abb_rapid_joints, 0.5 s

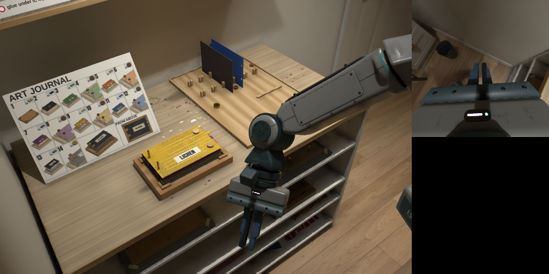R joints -4 28 -20 105 61 53 69, 615 24 223, 32 53 -79, 85 -53 -1, 7. Torso joints 554. Base. Camera 720 419 863, -7 -75 -66, -99 14 -5
MoveAbsJ [-4.3,28.4,-19.6,104.7,61.2,53.3,68.8], vmax, fine, tool0;
g_MoveTo 6.8;
Set_torso [554.5];
Set_base [0.0,0.0,0.0];

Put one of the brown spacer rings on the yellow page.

MoveAbsJ [-4.3,28.6,-19.6,104.6,61.2,53.2,68.9], vmax, fine, tool0;
g_MoveTo 8.4;
Set_base [-140.8,18.2,-14.9];
